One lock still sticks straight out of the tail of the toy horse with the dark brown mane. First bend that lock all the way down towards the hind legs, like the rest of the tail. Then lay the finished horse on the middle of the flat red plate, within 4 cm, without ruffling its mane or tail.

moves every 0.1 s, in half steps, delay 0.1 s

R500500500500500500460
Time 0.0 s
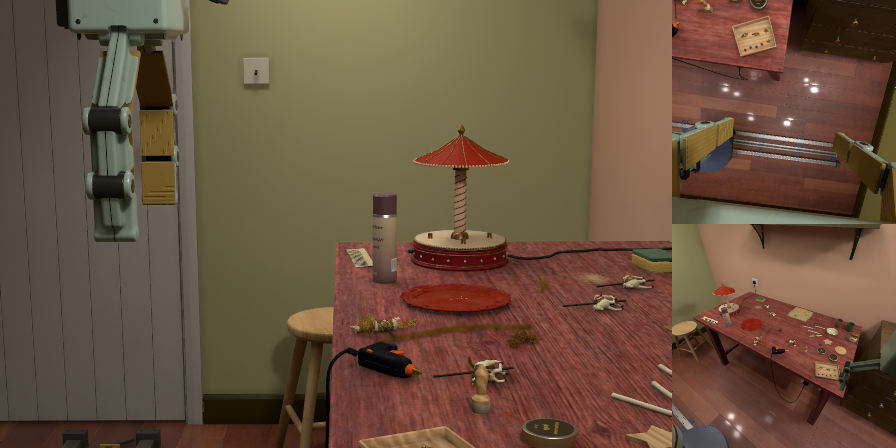C510 R459538463500600500500500400176e399390543

R504502506500500500460
R510506514500500500460
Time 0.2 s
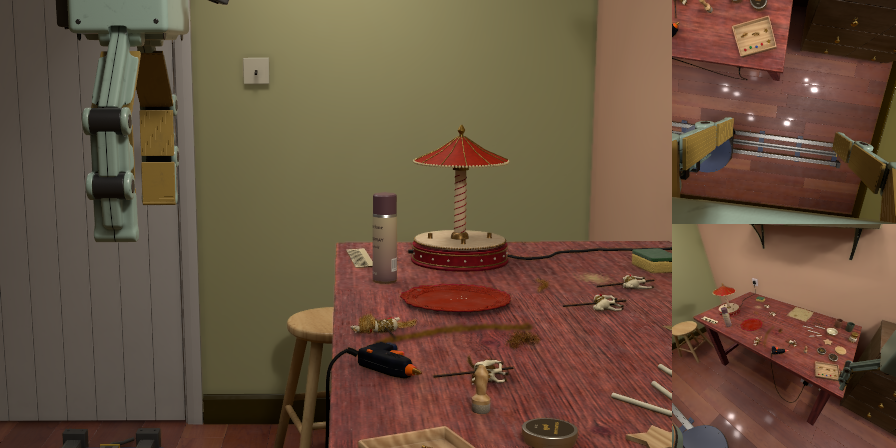C510 R459538463500600500500500400176e399390543

R522512530500500500460
R534520548500498500460
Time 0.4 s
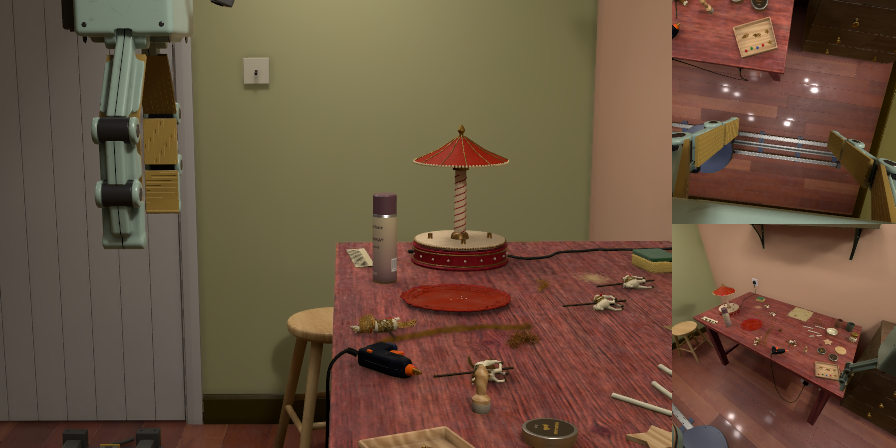C510 R460538464500600500500500400162e400390543

R549528566500498500460
R559532575500498500467
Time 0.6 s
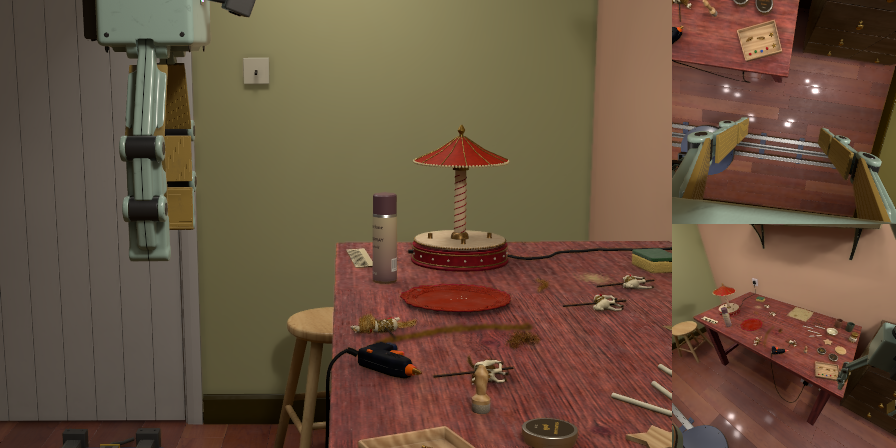C510 R463540469500600500501500400133e402390545

R563536583500498500500
R563536585
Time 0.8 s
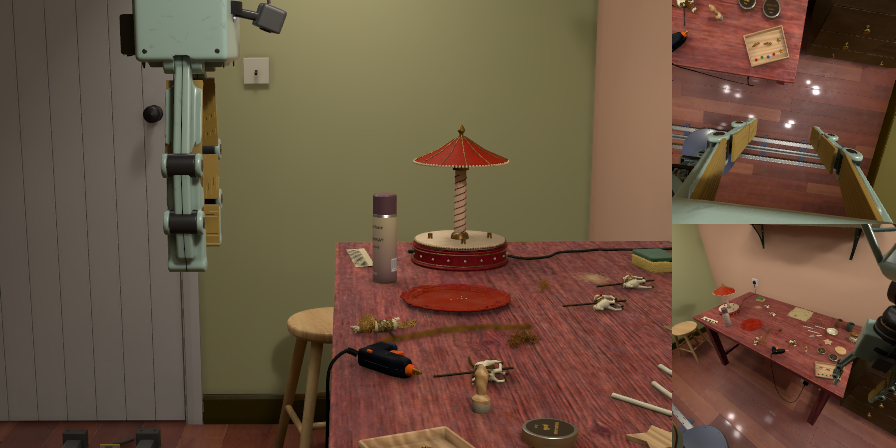C510 R471545479500600500501500400100e406390548

R563536585502498498500
R563534583502496498500
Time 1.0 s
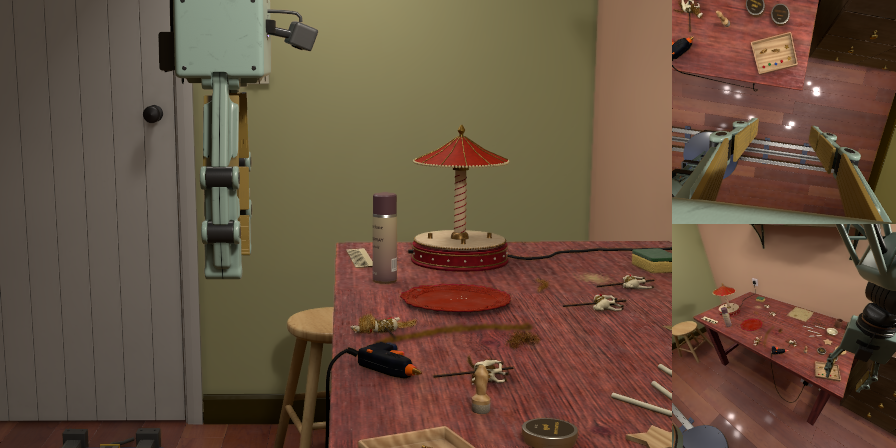C510 R476548485499600499502499400100e411391552

R563536583
R563536585
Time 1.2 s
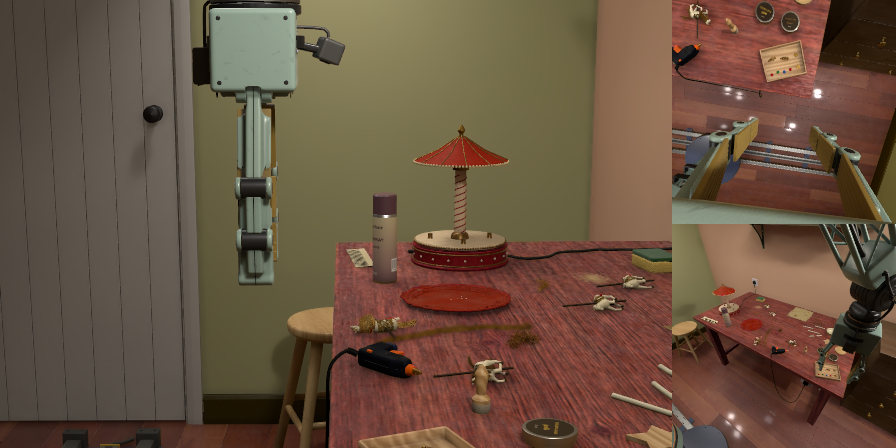C510 R484552496500600499503499400100e416391556

R563538585502498498500
R563536585502496498500
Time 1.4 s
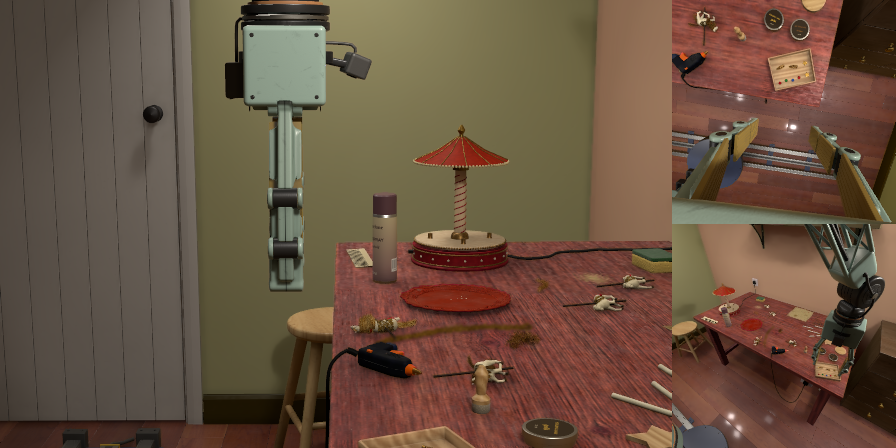C510 R491556505499600499503499400100e421393560

R563536583
R563536583502498498500
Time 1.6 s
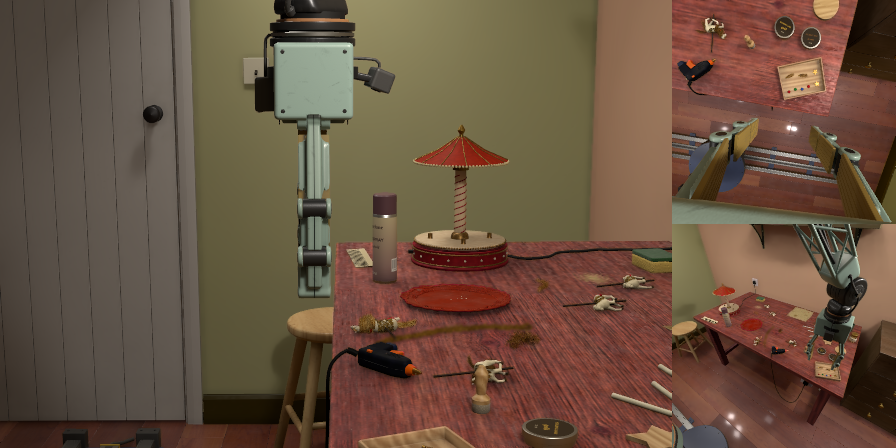C510 R497560514499600499505499400100e426395564

R563536583502498498500
R563536583502496498500
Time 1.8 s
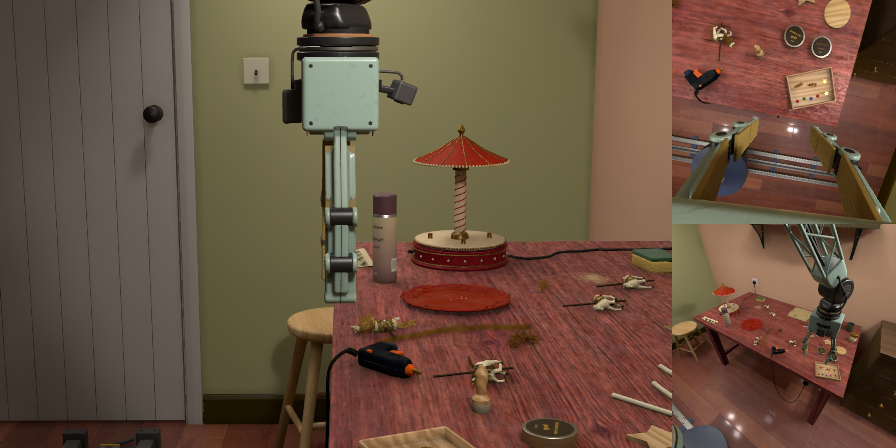C510 R504564523499600499505499400100e431397568

R563534583
R563538585502498498500
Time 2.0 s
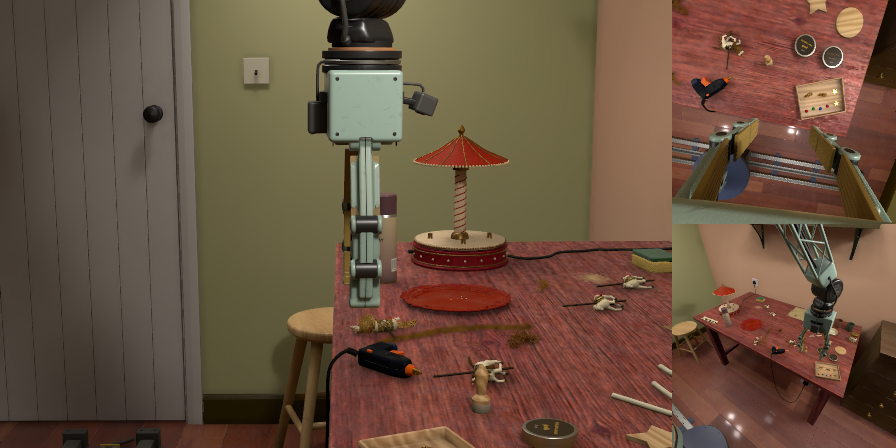C510 R511567531499600499507499400100e436399572

R563538585502498498500
R565536585
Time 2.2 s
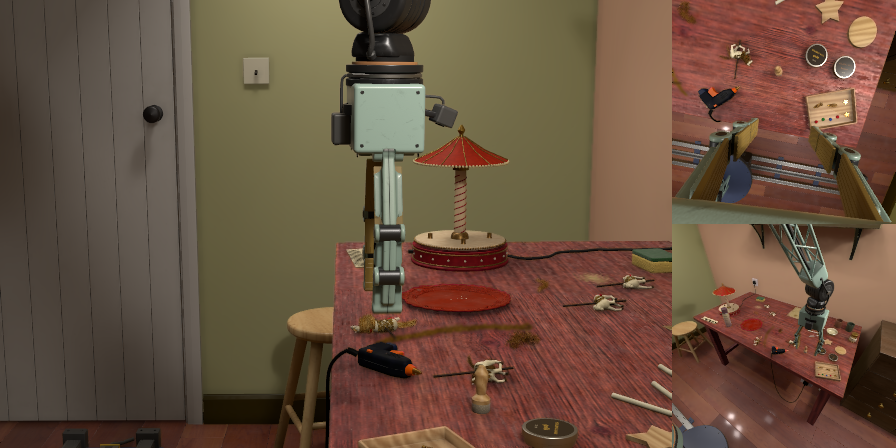C510 R515570538499600499507499400100e442402576

R563536583502498498500
R563536583502496498500
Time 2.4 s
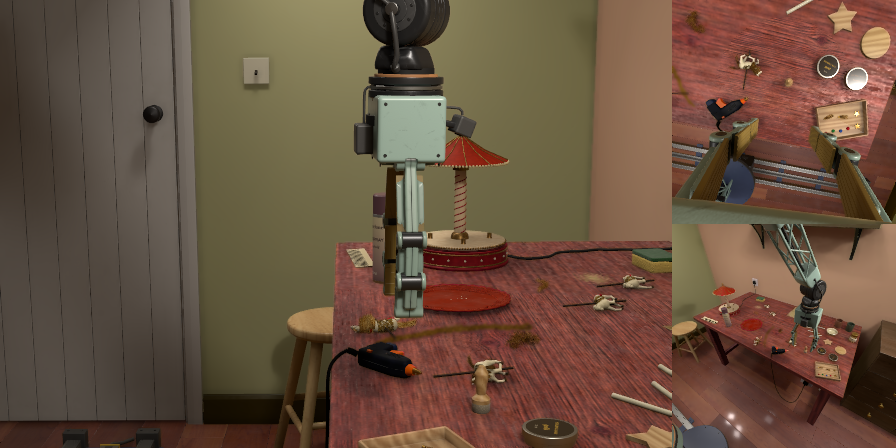C510 R524575549499600499508499400100e447406581

R563536583
R565536583
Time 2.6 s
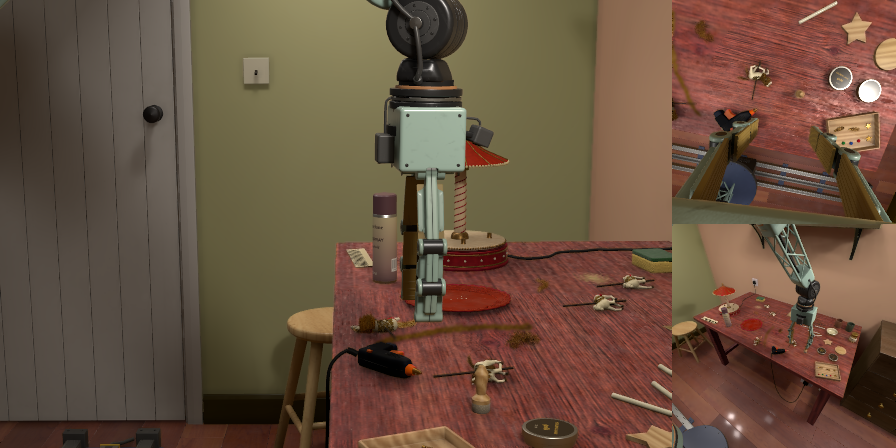C510 R530579558499600499509500400100e452409586

R559544579502498496500
R553554570
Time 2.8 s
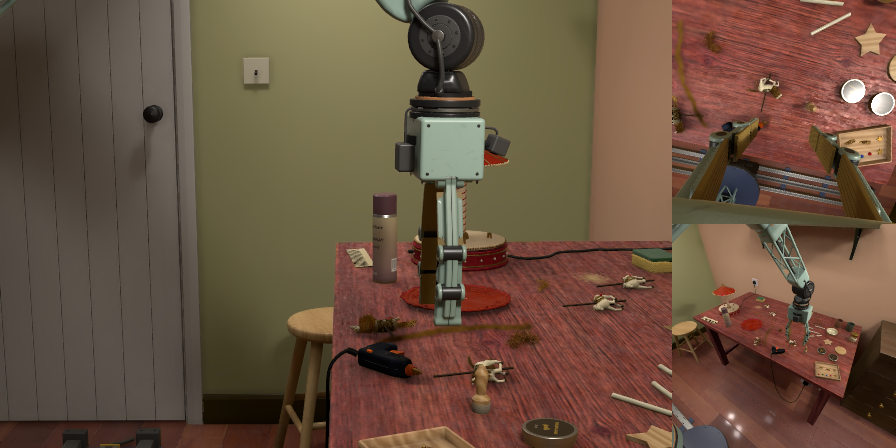C510 R535582565498600499509500400100e457413591

R538560552
R522560530
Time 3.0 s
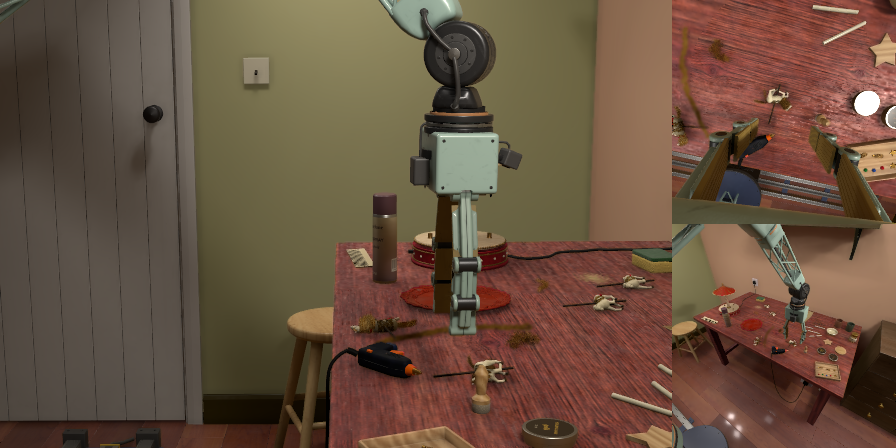C510 R542589574499600500510500401100e462418595

R508550512
R504538502502498496500
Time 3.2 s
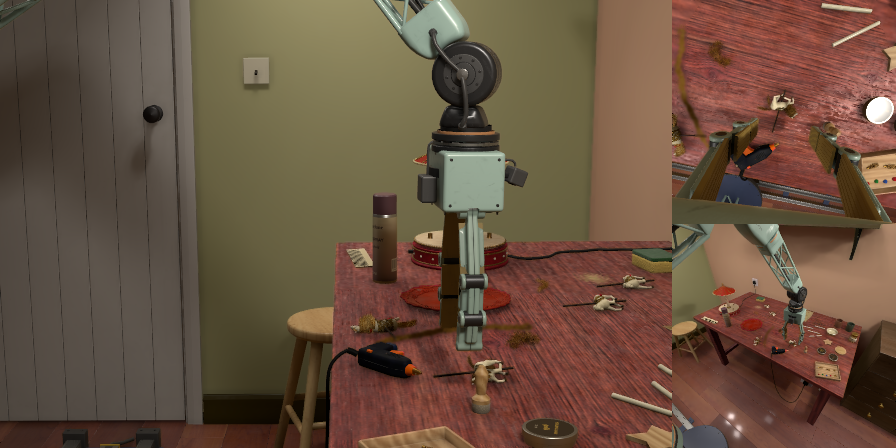C510 R544595576499600500510500401100e466423597

R502522500500498498500
R500510500
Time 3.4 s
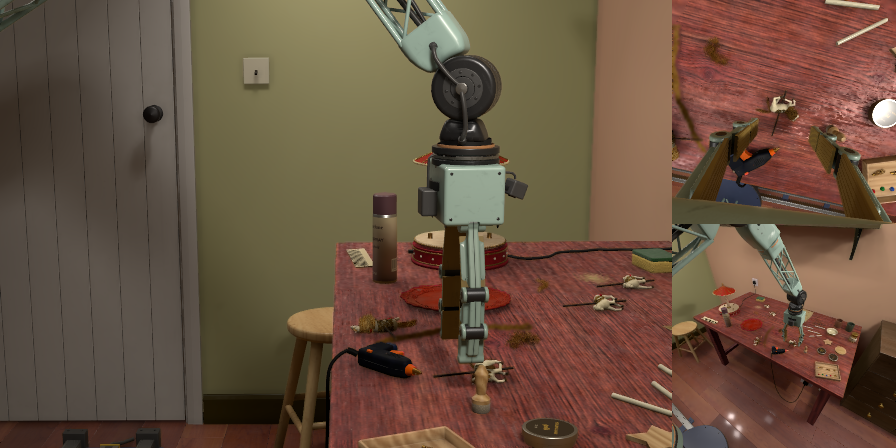C510 R544598576499600500511500401100e468426597

R500504500
hold
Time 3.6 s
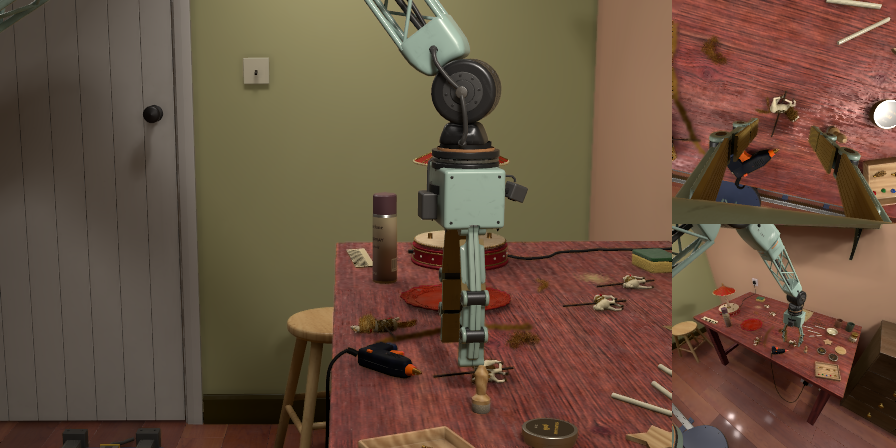C510 R544599577499600500511500401100e468427597

hold
hold
R500508500
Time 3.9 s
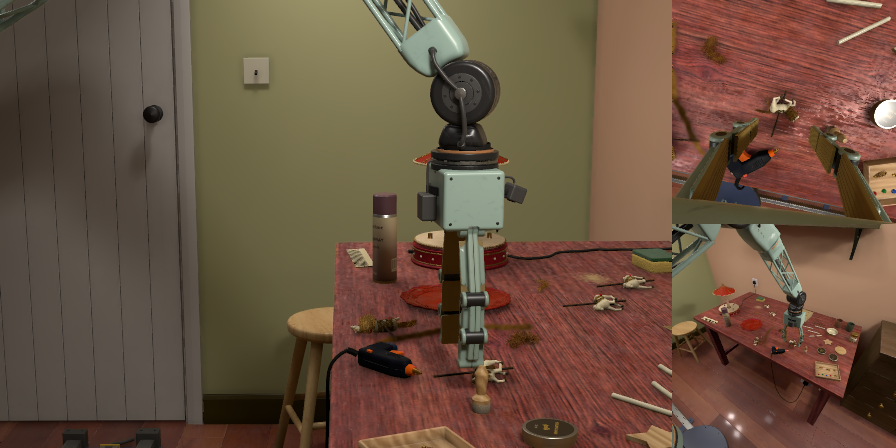C510 R544599576500600500511500401100e468427596

R500520500
R500532500
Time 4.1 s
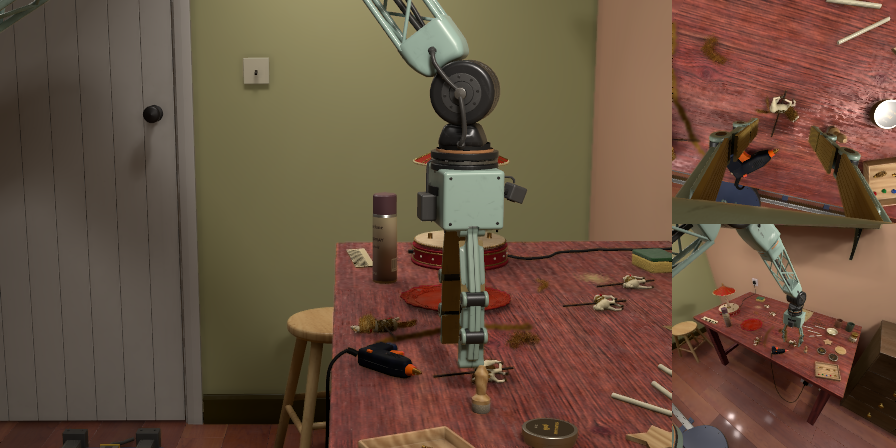C510 R544600576500600500511500401100e468427596

R500536500500498500500
R502534502
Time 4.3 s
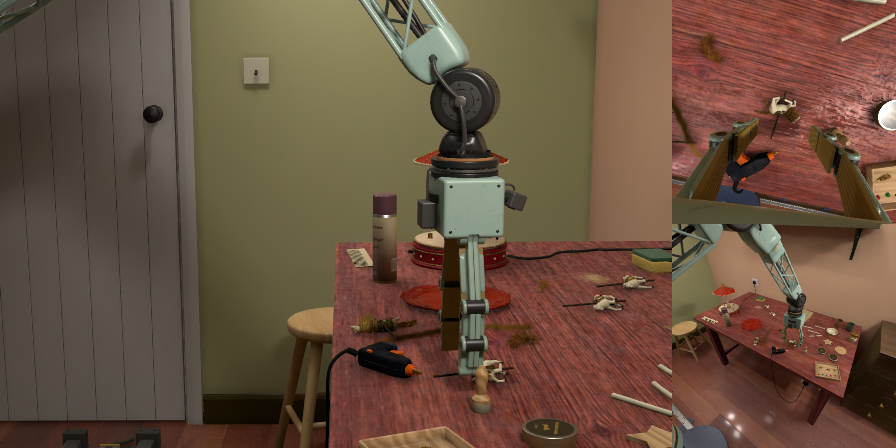C510 R544603576500600500511500401100e469429596

R504526502
R508514502
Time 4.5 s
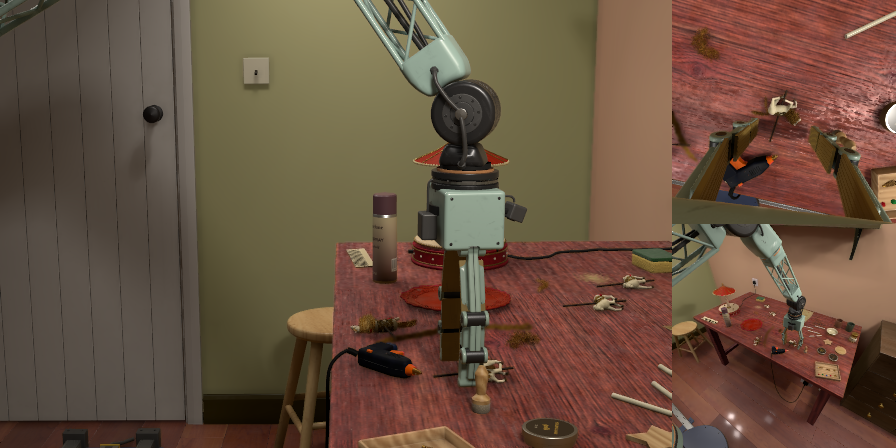C510 R544606576499600500512500401100e471432596

R512504502
R514500502
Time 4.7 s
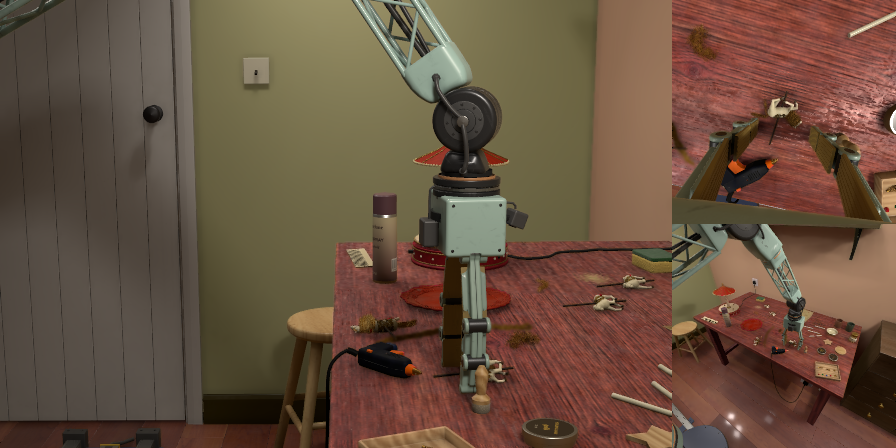C510 R545608577500600500512500401100e472434596

R514500502
R512500500
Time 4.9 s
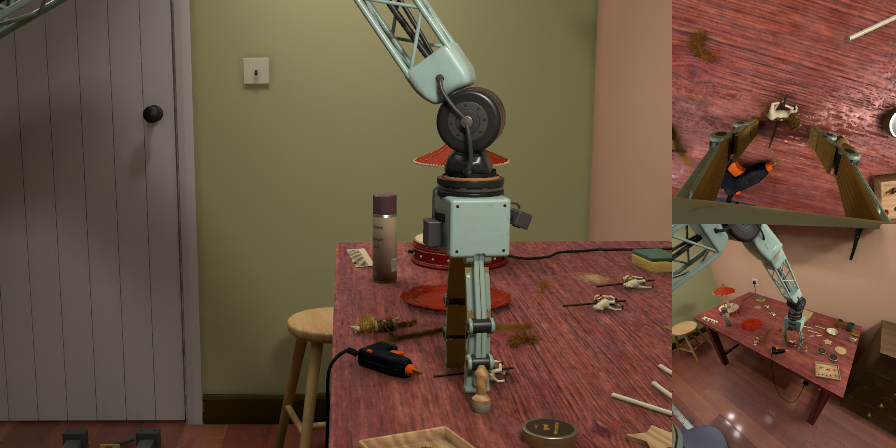C510 R546608577500600500512500401100e472434596

R512500498
R512500496
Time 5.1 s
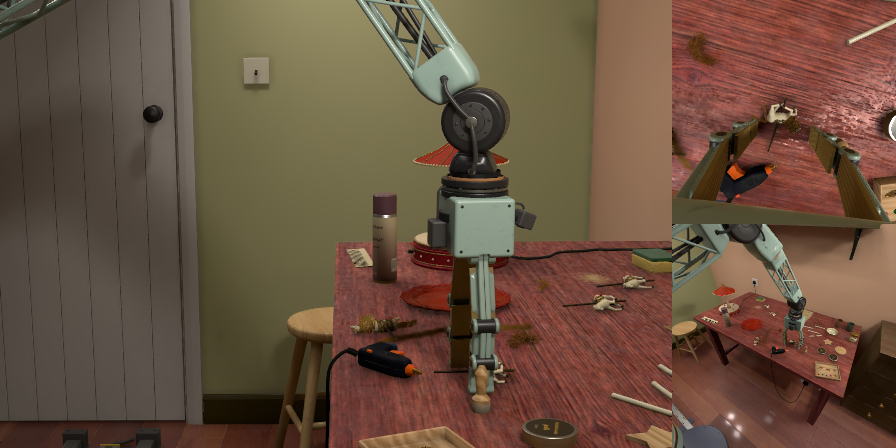C510 R548608577499600500512500401100e473435596

R514500496
R512500494
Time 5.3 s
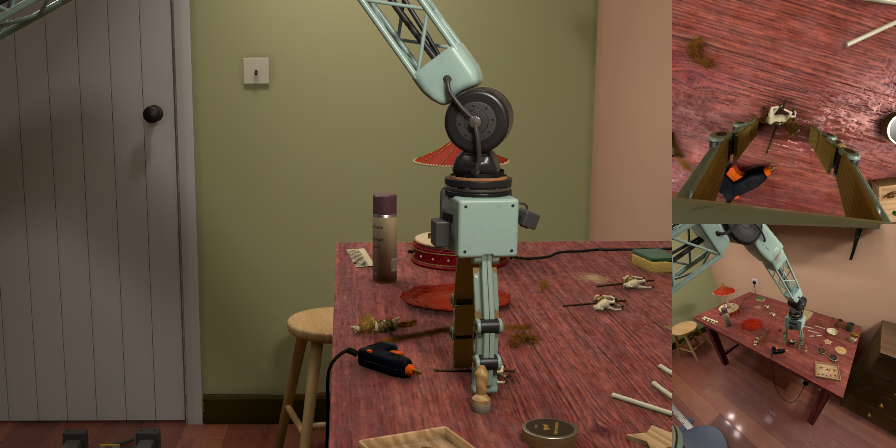C510 R549608577499600500512500401100e473436596

R508500492
R504502490
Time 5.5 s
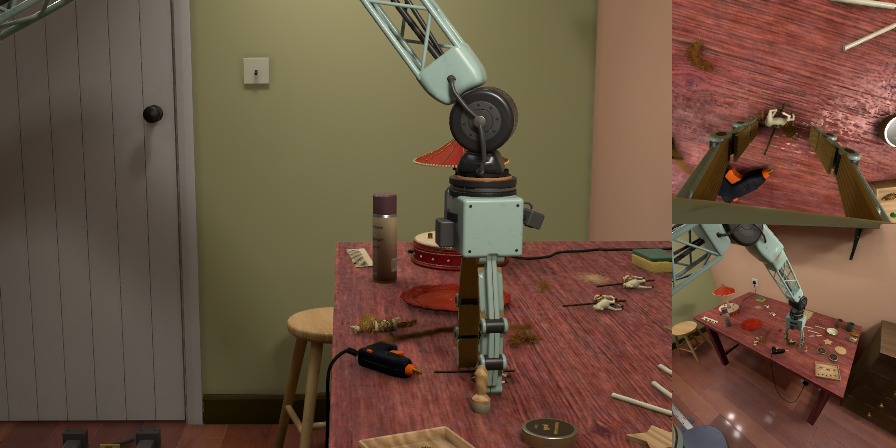C510 R550608576500600500512500401100e473437596

R504500490
R504500492
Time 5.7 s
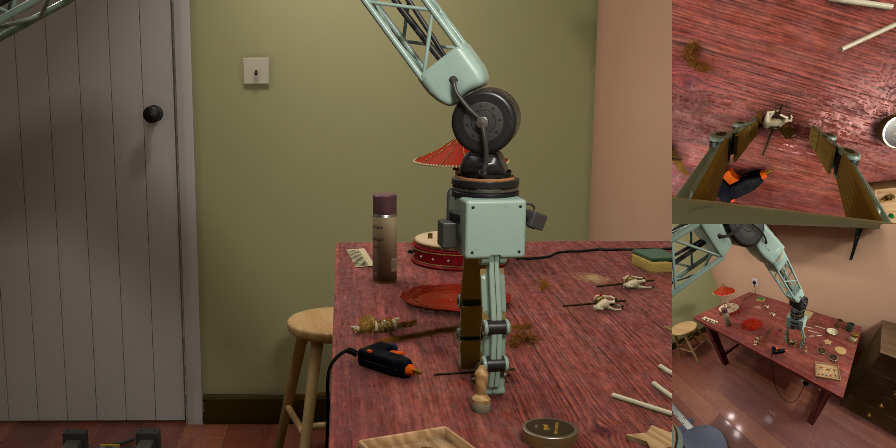C510 R551608575500600500512500401100e474437595

hold
hold
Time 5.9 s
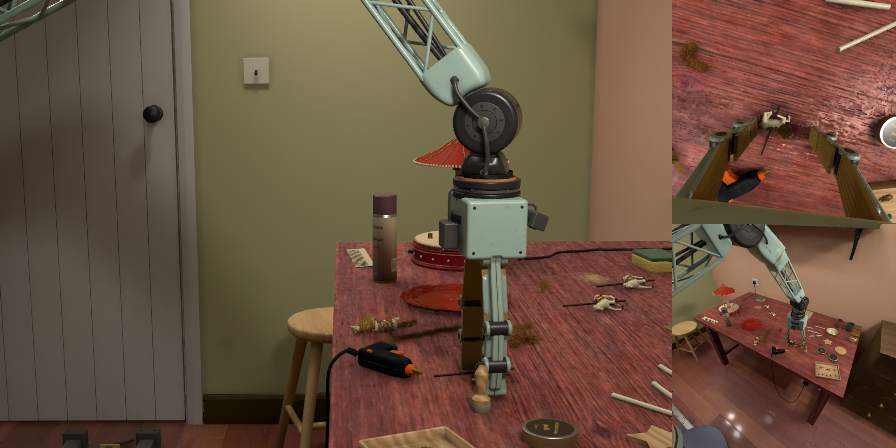C510 R551608574500600500512500401100e474438595

R500500500
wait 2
R494500502500504500500
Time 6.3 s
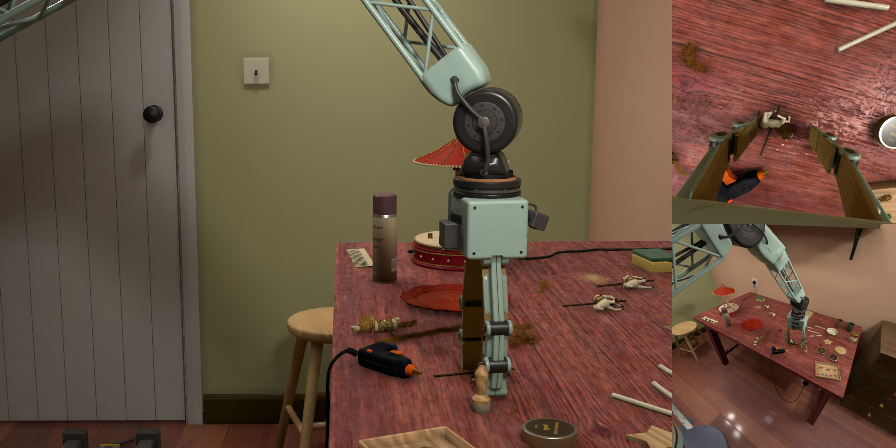C510 R552608574500600500512500401100e474438595

R486500504500510500500
R474500508500518500500
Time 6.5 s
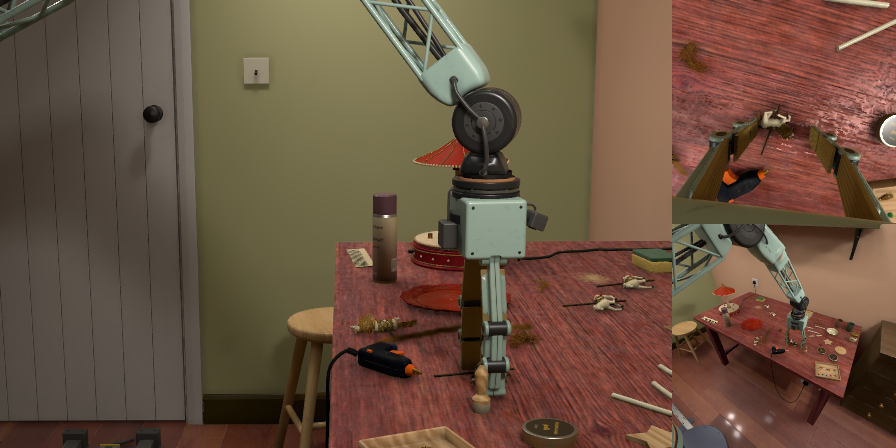C510 R551608574500600500511500401100e473437595

R466500512500526500500
R466498516500526500500
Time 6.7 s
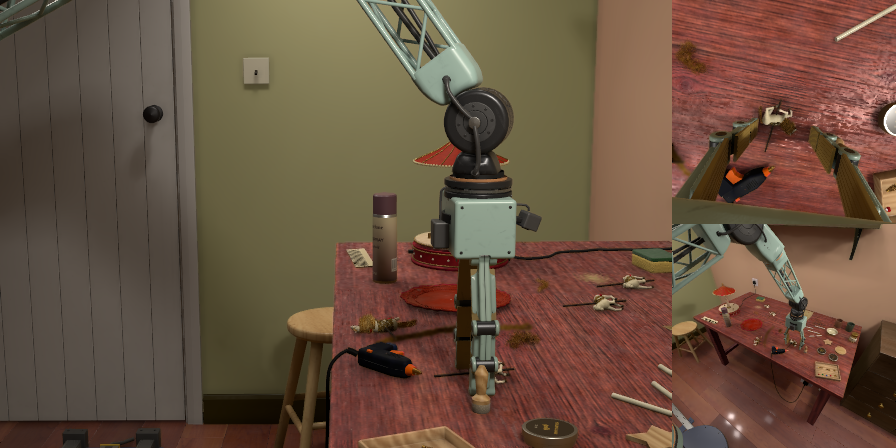C510 R548609575500600500503500400100e473436595

R472498520500522500460
R482500526500512502460
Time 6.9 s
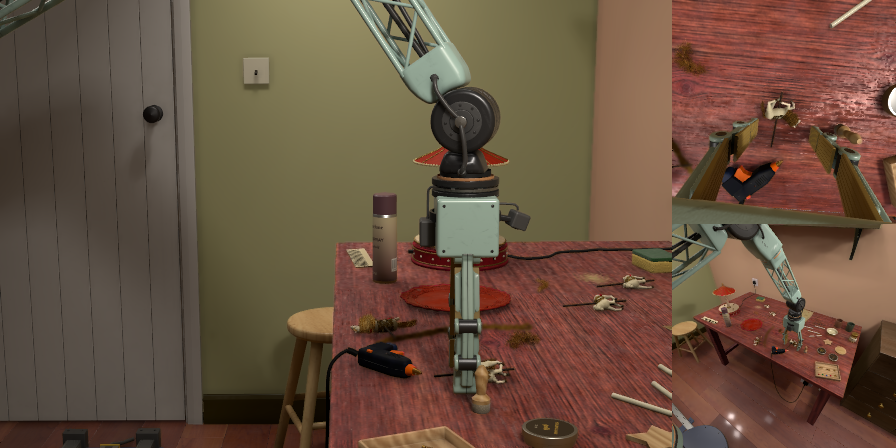C510 R544608577501600500493500400100e471433596

R494502526502506502460
R500500518502502502460
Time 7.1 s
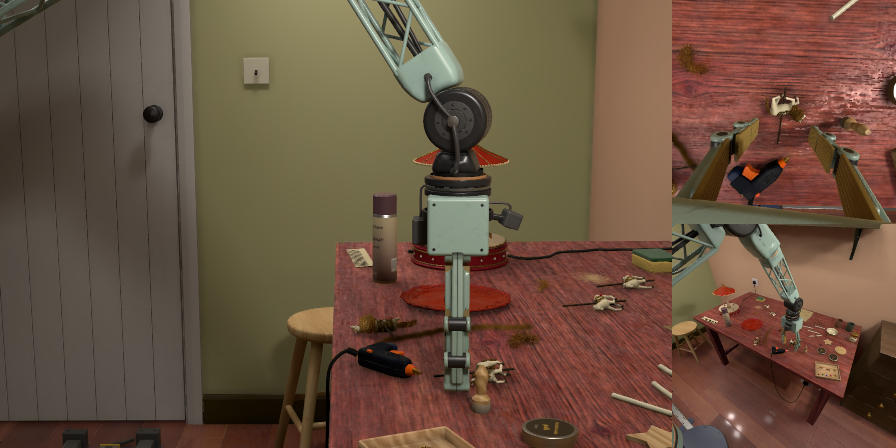C510 R543608579501600499490500401098e471432597

R500500506500500500460
R500500500500500500460
